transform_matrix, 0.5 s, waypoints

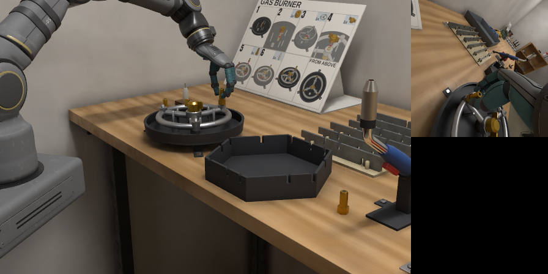R 502 -279 944, 0 0 -100, -45 -89 0, 15, tips 13 25 104, 18 53 105, 4 53 105. Base. Camera -659 -649 1255, 89 32 -33, 33 -94 -2
matrix: 0.892 -0.451 0.003 0.502 -0.451 -0.892 0.001 -0.279 0.002 -0.002 -1.000 0.944; gripper: 0.015; thumb: 0.013 0.025 0.104; index: 0.018 0.053 0.105; middle: 0.004 0.053 0.105
base: 0.000 0.000 0.000

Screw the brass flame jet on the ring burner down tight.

matrix: 0.798 0.602 -0.002 0.499 0.602 -0.798 0.011 -0.277 0.005 -0.010 -1.000 0.944; thumb: 0.013 0.026 0.104; index: 0.018 0.054 0.105
